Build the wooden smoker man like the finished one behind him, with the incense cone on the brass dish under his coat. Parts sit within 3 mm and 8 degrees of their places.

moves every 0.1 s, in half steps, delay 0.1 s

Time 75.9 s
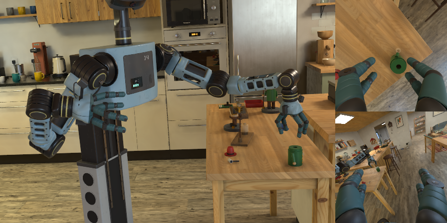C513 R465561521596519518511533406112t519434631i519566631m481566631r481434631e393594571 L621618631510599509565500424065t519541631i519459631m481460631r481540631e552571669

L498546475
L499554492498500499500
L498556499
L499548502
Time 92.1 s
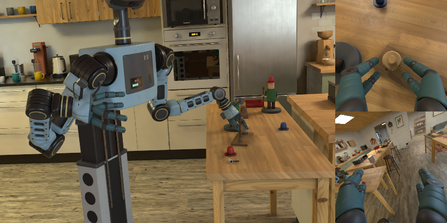C513 R465561521596519518511533406112t519434631i519566631m481566631r481434631e393594571 L586639729552585509517500401047t519532631i519469631m481468631r481531631e485602703

Lt500498499i500504499m500504499r500496499
Lt500495498i500510497m500508497r500492497
Lt500492497i500514495m500512496r500487496
Li500513496
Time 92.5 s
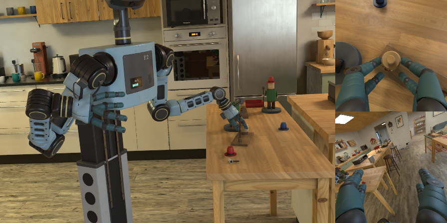C513 R465561521596519518511533406112t519434631i519566631m481566631r481434631e393594571 L586639729552585509517500401034t519525631i519475631m481478630r481523630e485602703

Lt500490498i500515496m500509498r500491498
L500496500
L500488500
L499476502m500501500r500499500
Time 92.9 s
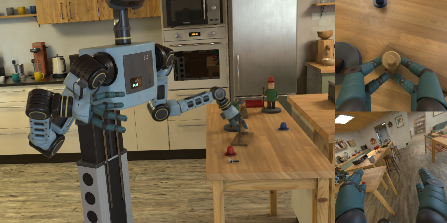C513 R465561521596519518511533406112t519434631i519566631m481566631r481434631e393594571 L586639729552585509517500401032t519524630i519476631m481489627r481511627e485602703

L499462502e500494516
L499452502
L500446500
L500448500
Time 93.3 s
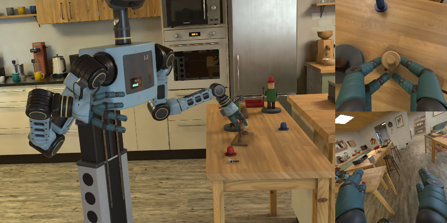C513 R465561521596519518511533406112t519434631i519566631m481566631r481434631e393594571 L586633729552585509517500401032t519524631i519476631m481490627r481510627e485601705

L500456500
L500470500
L500484500
hold
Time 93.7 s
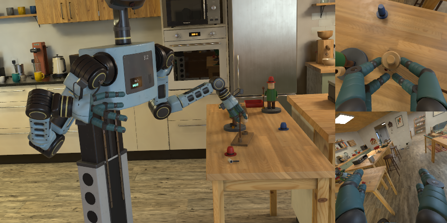C513 R465561521596519518511533406112t519434631i519566631m481566631r481434631e393594571 L586626729552585509517500401032t519524631i519476631m481490627r481510627e486601707

hold
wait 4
L494486511
L490470525500496500500
L480446546500490500500
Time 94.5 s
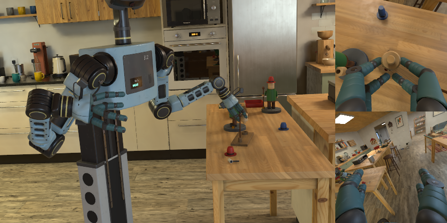C513 R465561521596519518511533406112t519434631i519566631m481566631r481434631e393594571 L586625730552585509517500401032t519524631i519476631m481490627r481510627e487600707

L473430561502482501500
L467418571503476503500
L465412577504472501500
L465414580504472501500e516478537
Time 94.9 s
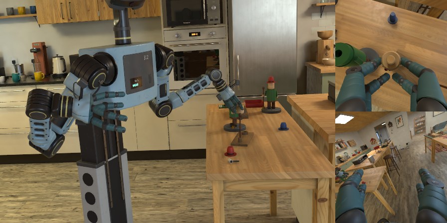C513 R465561521596519518511533406112t519434631i519566631m481566631r481434631e393594571 L582614739551585513525501403032t519524631i519476631m481490627r481510627e488599710

L466420579504474501500e515476538
L470434571503476503500
L472450562502480501500
L478474549502486501500
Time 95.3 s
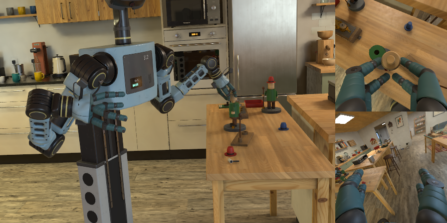C513 R465561521596519518511533406112t519434631i519566631m481566631r481434631e393594571 L576601752548585523539503408032t519524631i519476631m481490627r481510627e490595716

L484494539503490500500
L490512525
L493522515
L495520506
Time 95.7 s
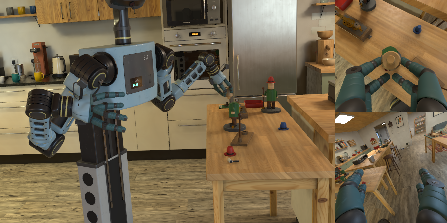C513 R465561521596519518511533406112t519434631i519566631m481566631r481434631e393594571 L573598759546585526545503411032t519524631i519476631m481490627r481510627e491594718

hold
hold
hold
hold
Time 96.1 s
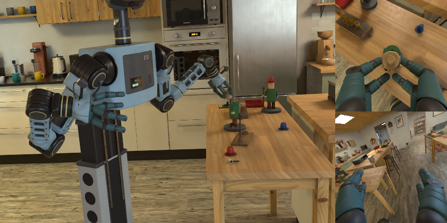C513 R465561521596519518511533406112t519434631i519566631m481566631r481434631e393594571 L572601760546585527546504411032t519524631i519476631m481490627r481510627e489595717

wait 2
L515500507
L530504514
L542508519
L542514519
L531518513500498500500
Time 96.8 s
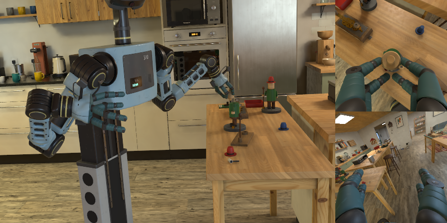C513 R464561521596519518511533406112t519434631i519566631m481566631r481434631e393594571 L576602762545585527546504411032t519524631i519476631m481490627r481510627e493594718

L518522507
L506524502
L500524500
L498522499e487504497
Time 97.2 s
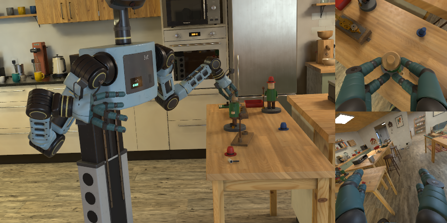C513 R465561521596519518511533406112t519434631i519566631m481566631r481434631e393594571 L580605764545585527546504412032t519524631i519476631m481490627r481510627e495593719

L498518499
L498512499
hold
hold
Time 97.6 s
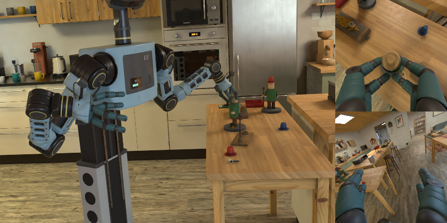C513 R465561521596519518511533406112t519434631i519566631m481566631r481434631e393594571 L580609764545585527546504412032t519524631i519476631m481490627r481510627e494594718

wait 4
Lt500495499i500508498
Lt499500500i500499500
Lt500502500i500498500m500498500r500502500
Lt500504500i500496500m500495500r500505500
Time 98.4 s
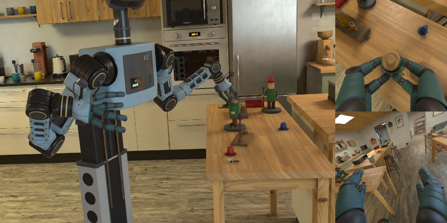C513 R465561521596519518511533406112t519434631i519566631m481566631r481434631e393594571 L580609764545585527546504412034t519525631i519474631m481490627r481510627e493594718

Lt500511500i500490500m500483502r500517502
Lt500509500m500482503r500519503
Lt500504500i500496500m500484503r500516503
Lm500490502r500510502
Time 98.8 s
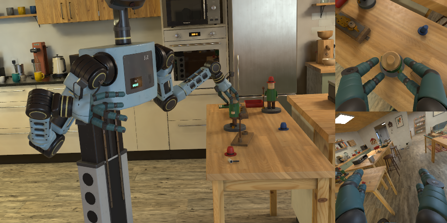C513 R465561521596519518511533406112t519434631i519566631m481566631r481434631e393594571 L580609764545585527546504412052t519534631i519466631m481475629r481525629e493594718

Lm500494501r500506501
Lm500496501
hold
hold
L500482500
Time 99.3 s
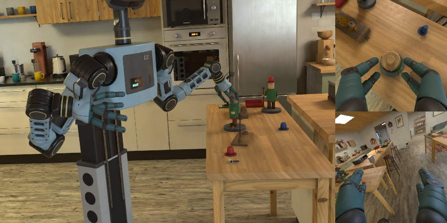C513 R465561521596519518511533406112t519434631i519566631m481566631r481434631e393594571 L580609764545585527546504412051t519533631i519466631m481467631r481533631e493594718

L500462500
L500440497500502500500
L499432492500504500500
L497436479498510499500
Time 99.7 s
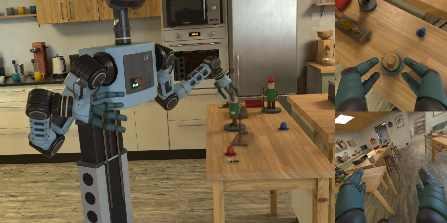C513 R465561521596519518511533406112t519434631i519566631m481566631r481434631e393594571 L580603764545585527546504411051t519533631i519466631m481467631r481533631e495593719

L495446465495516496500
L492466447492526494500
L492480434491536492500
L491494423490542490500e475516480
